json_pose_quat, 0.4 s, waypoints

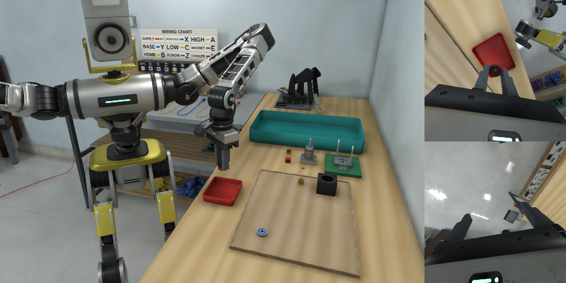R 460 -259 1099, 0 0 -100, 0 100 0, 110. L 293 279 912, 0 1 -100, -97 -23 0, 27. Base. Camera 1084 29 1369, -88 24 -42, 28 96 -3
{"right": {"position": [0.460, -0.259, 1.099], "rotation": [0.001, 0.000, 1.000, 0.001], "gripper": 0.110}, "left": {"position": [0.293, 0.279, 0.912], "rotation": [0.002, -0.786, 0.619, 0.003], "gripper": 0.027}, "base": [0.000, 0.000, 0.000]}

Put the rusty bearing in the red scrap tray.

{"right": {"position": [0.461, -0.258, 1.099], "rotation": [0.000, 0.000, 1.000, 0.000]}, "left": {"position": [0.293, 0.280, 0.912], "rotation": [0.001, -0.786, 0.619, 0.002], "gripper": 0.000}, "base": [-0.021, 0.000, -0.058]}
